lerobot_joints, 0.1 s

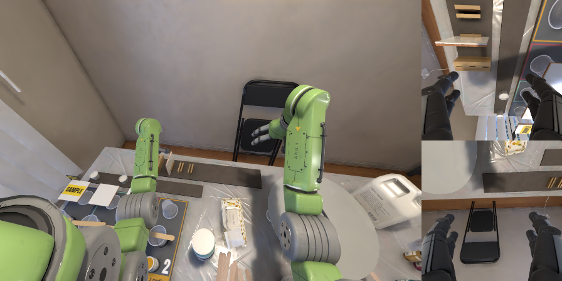R joints -3 -13 94 51 121 146 35, 551 -171 383, 34 2 -94, 0 100 2, 126, tips 18 -74 147, 18 74 147, -18 74 147, -18 -74 147. L joints 15 -1 58 46 30 -124 26, 528 379 162, 0 23 -97, -100 -1 0, 118, tips 18 67 146, 18 -67 147, -18 -68 146, -18 67 146. Torso joints 752. Base. Camera 109 11 857, 65 9 -75, 14 -99 0
{"right_j1.pos": -3.4, "right_j2.pos": -13.2, "right_j3.pos": 93.8, "right_j4.pos": 51.2, "right_j5.pos": 121.4, "right_j6.pos": 145.8, "right_j7.pos": 34.9, "right_grip.pos": 100, "right_thumb_x.pos": 18.4, "right_thumb_y.pos": -73.9, "right_thumb_z.pos": 146.7, "right_index_x.pos": 18.4, "right_index_y.pos": 73.7, "right_index_z.pos": 146.7, "right_middle_x.pos": -18.4, "right_middle_y.pos": 73.7, "right_middle_z.pos": 146.7, "right_ring_x.pos": -18.4, "right_ring_y.pos": -73.7, "right_ring_z.pos": 146.7, "left_j1.pos": 15.4, "left_j2.pos": -0.8, "left_j3.pos": 58.2, "left_j4.pos": 46.2, "left_j5.pos": 30.0, "left_j6.pos": -123.9, "left_j7.pos": 25.7, "left_grip.pos": 93, "left_thumb_x.pos": 18.1, "left_thumb_y.pos": 66.8, "left_thumb_z.pos": 146.4, "left_index_x.pos": 18.4, "left_index_y.pos": -66.8, "left_index_z.pos": 146.7, "left_middle_x.pos": -18.4, "left_middle_y.pos": -67.6, "left_middle_z.pos": 146.2, "left_ring_x.pos": -18.4, "left_ring_y.pos": 67.4, "left_ring_z.pos": 146.3, "t1.pos": 752.4, "forward.pos": 0.0, "left.pos": 0.0, "turn_left.pos": 0.0}

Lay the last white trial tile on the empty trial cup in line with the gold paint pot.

{"right_j1.pos": -3.3, "right_j2.pos": -12.9, "right_j3.pos": 93.6, "right_j4.pos": 51.1, "right_j5.pos": 121.5, "right_j6.pos": 145.7, "right_j7.pos": 34.9, "right_grip.pos": 100, "right_thumb_x.pos": 18.4, "right_thumb_y.pos": -73.8, "right_thumb_z.pos": 146.7, "right_index_x.pos": 18.4, "right_index_y.pos": 73.6, "right_index_z.pos": 146.7, "right_middle_x.pos": -18.4, "right_middle_y.pos": 73.6, "right_middle_z.pos": 146.7, "right_ring_x.pos": -18.4, "right_ring_y.pos": -73.6, "right_ring_z.pos": 146.7, "left_j1.pos": 8.1, "left_j2.pos": 2.2, "left_j3.pos": 55.4, "left_j4.pos": 44.3, "left_j5.pos": 21.9, "left_j6.pos": -122.1, "left_j7.pos": 31.0, "left_grip.pos": 93, "left_thumb_x.pos": 18.1, "left_thumb_y.pos": 67.5, "left_thumb_z.pos": 146.3, "left_index_x.pos": 18.4, "left_index_y.pos": -67.4, "left_index_z.pos": 146.7, "left_middle_x.pos": -18.4, "left_middle_y.pos": -67.5, "left_middle_z.pos": 146.3, "left_ring_x.pos": -18.4, "left_ring_y.pos": 67.4, "left_ring_z.pos": 146.2, "t1.pos": 752.3, "forward.pos": -0.1, "left.pos": -0.1, "turn_left.pos": 0.0}
